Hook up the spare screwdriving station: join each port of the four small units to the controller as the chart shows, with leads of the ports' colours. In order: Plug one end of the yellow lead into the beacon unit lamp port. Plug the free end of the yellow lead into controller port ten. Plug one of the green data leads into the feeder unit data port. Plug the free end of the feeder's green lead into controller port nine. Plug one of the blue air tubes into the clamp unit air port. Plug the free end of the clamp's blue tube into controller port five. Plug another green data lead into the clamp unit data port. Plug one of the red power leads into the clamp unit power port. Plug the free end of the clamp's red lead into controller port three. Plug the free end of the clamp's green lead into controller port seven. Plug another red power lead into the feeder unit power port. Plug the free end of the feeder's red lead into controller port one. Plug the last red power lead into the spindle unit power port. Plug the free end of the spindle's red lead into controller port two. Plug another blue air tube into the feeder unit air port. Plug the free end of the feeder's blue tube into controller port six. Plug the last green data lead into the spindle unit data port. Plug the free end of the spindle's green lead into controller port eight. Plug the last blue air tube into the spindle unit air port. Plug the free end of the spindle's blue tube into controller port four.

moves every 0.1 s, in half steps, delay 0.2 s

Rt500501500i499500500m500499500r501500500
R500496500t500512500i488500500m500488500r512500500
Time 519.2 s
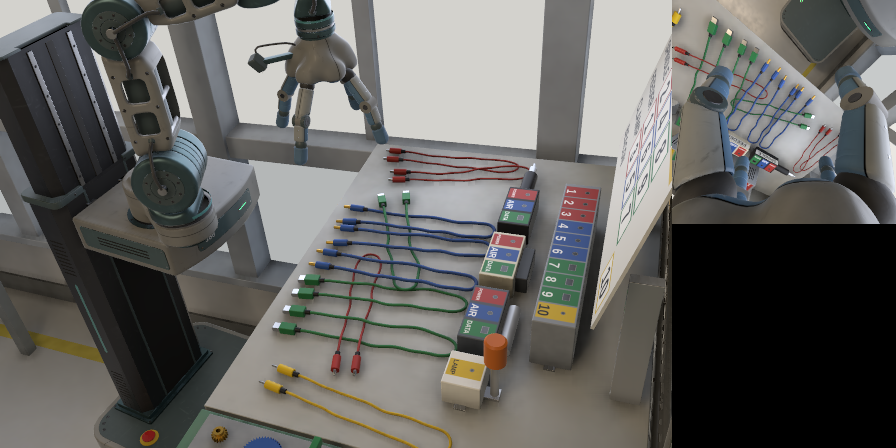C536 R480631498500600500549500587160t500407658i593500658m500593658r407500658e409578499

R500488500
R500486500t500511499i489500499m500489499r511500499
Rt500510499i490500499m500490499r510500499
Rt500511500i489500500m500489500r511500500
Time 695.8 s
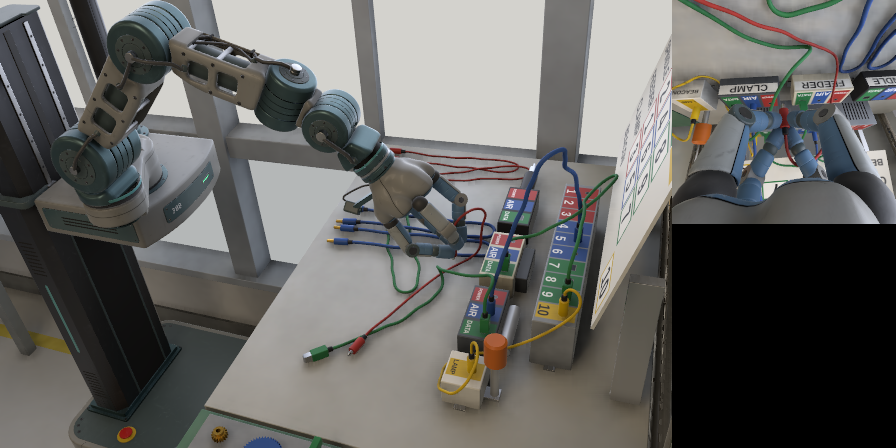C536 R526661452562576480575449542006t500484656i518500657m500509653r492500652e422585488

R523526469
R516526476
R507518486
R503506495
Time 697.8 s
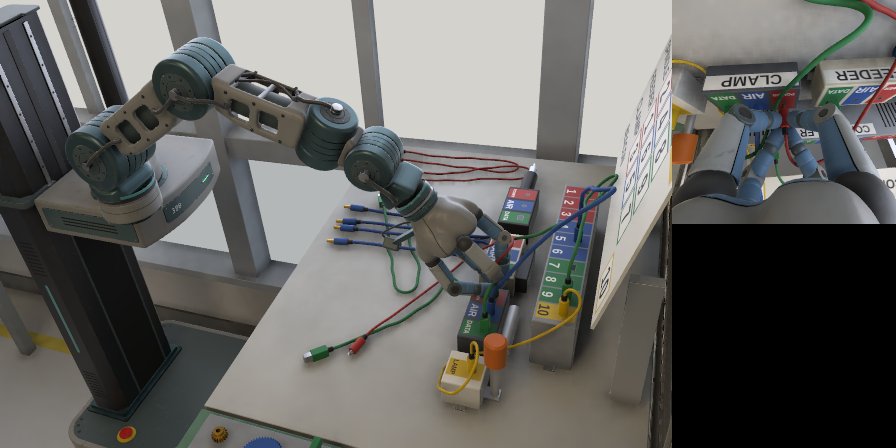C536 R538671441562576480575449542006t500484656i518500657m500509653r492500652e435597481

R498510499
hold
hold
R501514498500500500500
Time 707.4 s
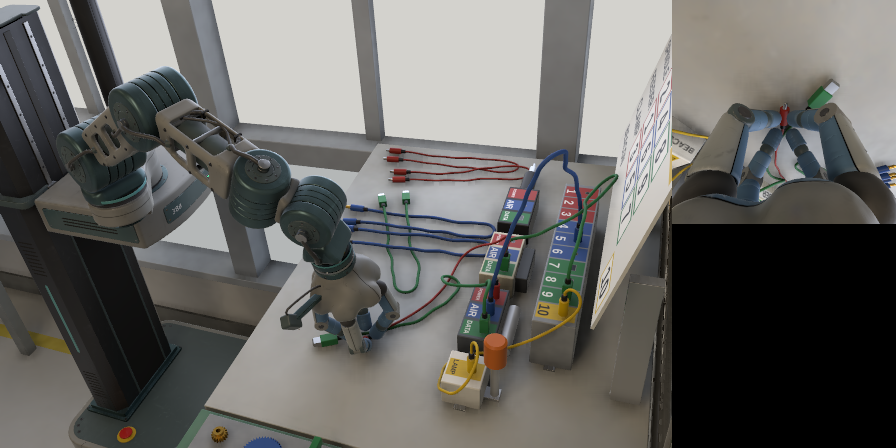C536 R487685434516598514505485599015t500483657i517500656m500516656r485500656e423599465

R481496507500530500500t500498501i504500502m500504502r497500502
R476494509500534500500t500501500i500500501m500499500r501500500
R474494517500536500500i499500500m500499500
R473496525500538500500t500500501i500500501m500501501r498500501
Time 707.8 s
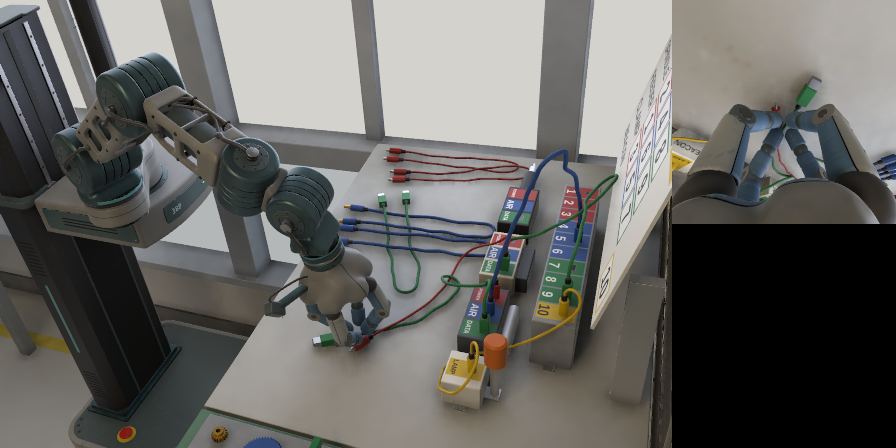C536 R483683435518598511523485596014t500483657i517500656m500516656r485500656e419594467

R469498534502538501500
R466500539502536501500
R477500525499522502500t500499500
R493498510
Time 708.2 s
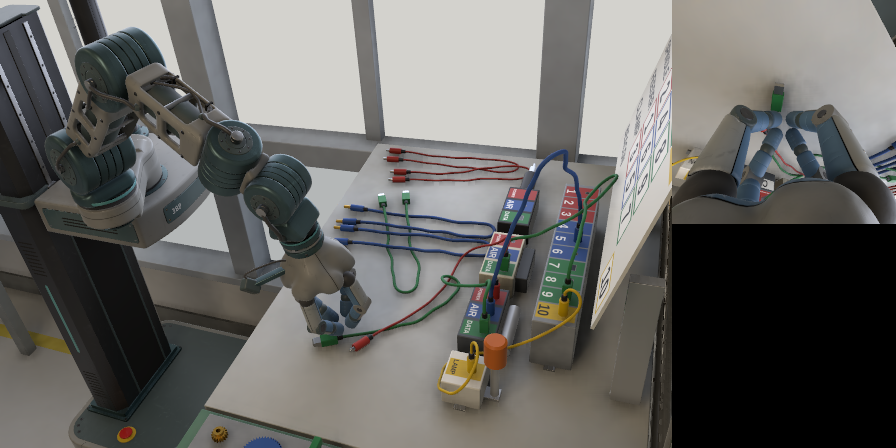C536 R477682440520598506549485586015t500483658i517500657m500517657r484500657e413587473

hold
hold
hold
R501478498499498502500
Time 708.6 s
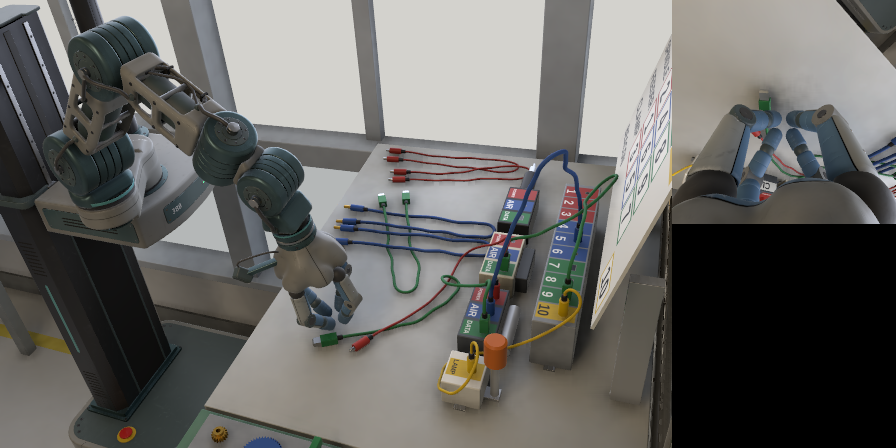C536 R475682443520598504554486583016t500482658i517500658m500517657r483500657e410583476

R504460497499492502500t500494500i506500500m500506500r494500500
R509462495497482505500i507500500m500507500r493500500
R516476490495472511500i506500500
R521486488494466513500
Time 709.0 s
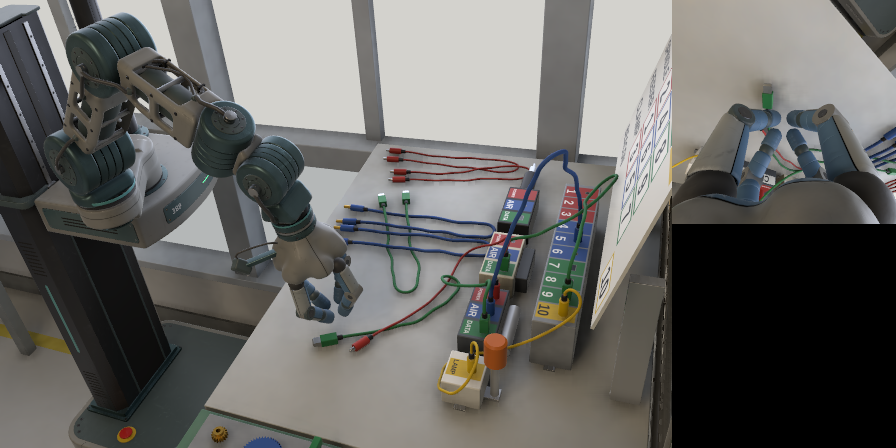C536 R476677442519598504551487585021t500479658i520500658m500520657r481500657e410583477

R519488487494466513500
R518486486494466513500
R520490485494466513500
R526508481492468512500
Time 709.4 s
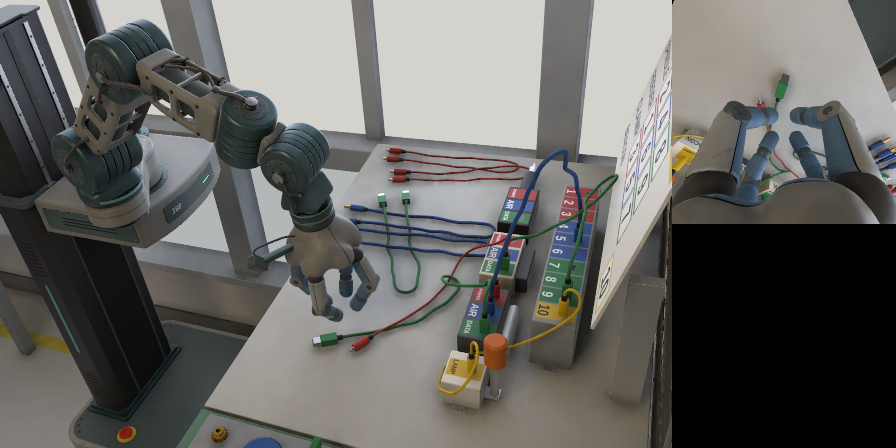C536 R479673440509600503529494595028t500476658i524500658m500524657r476500657e416585476

R532528480493472510500
R528538482497482507500
R520538485
R509524491
